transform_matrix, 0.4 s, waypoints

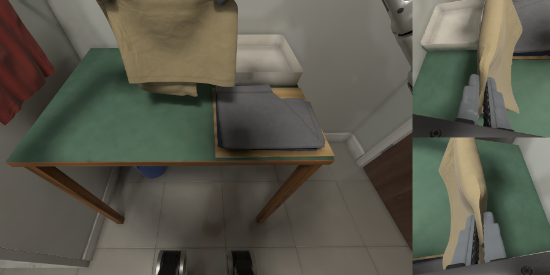R 553 -28 1108, 30 71 -64, 90 0 43, 8. L 548 194 1113, 31 -71 -64, -90 0 -43, 7. Base. Head 0 53. Camera 115 0 1220, 61 0 -79, 0 -100 0
right matrix: -0.309 0.901 0.304 0.553 0.706 0.003 0.708 -0.028 0.637 0.433 -0.637 1.108; gripper: 0.008
left matrix: -0.305 -0.901 0.309 0.548 -0.707 -0.002 -0.707 0.194 0.638 -0.434 -0.636 1.113; gripper: 0.007
base: 0.000 0.000 0.000
head: 0.000 0.918

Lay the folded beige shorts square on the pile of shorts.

right matrix: -0.375 0.860 0.347 0.603 0.699 0.016 0.715 -0.184 0.609 0.510 -0.607 1.115; gripper: 0.006
left matrix: -0.349 -0.853 0.388 0.592 -0.718 -0.023 -0.696 0.039 0.602 -0.522 -0.604 1.120; gripper: 0.005
head: 0.002 0.916
